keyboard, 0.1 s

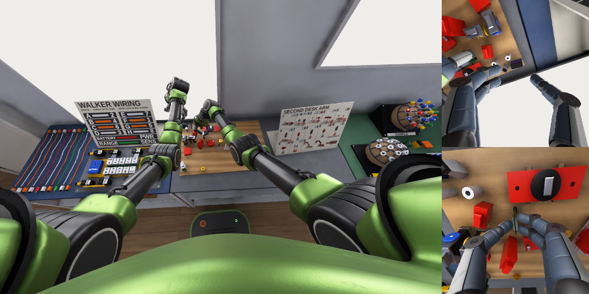R -116 801 556, 0 100 0, 99 0 11, 8, tips 0 -13 145, 12 12 146, -12 11 147. L -256 686 608, 0 100 0, -91 0 41, 49, tips 0 34 145, 12 -32 147, -12 -32 147. Base. Camera 1583, 0 87 49, 100 0 0

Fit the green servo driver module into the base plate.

R> x8 thumb 0 1 0 index 0 -1 0 middle 0 -1 0
